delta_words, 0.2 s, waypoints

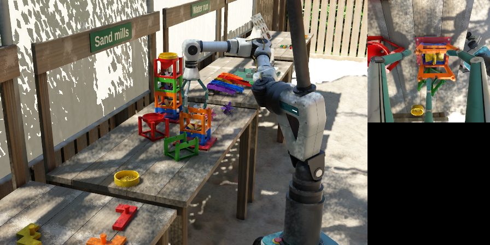R 40 725 2214, 2 100 -1, 62 -2 -78, 108, tips 0 -60 200, 52 31 200, -52 31 199. Base. Camera 903, 0 34 94, 100 0 0

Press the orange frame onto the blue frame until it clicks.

R right 1 up 5 away 1 tipaway 1 tipleft 1 close 1t500501500i501497501m499500502 B500500500
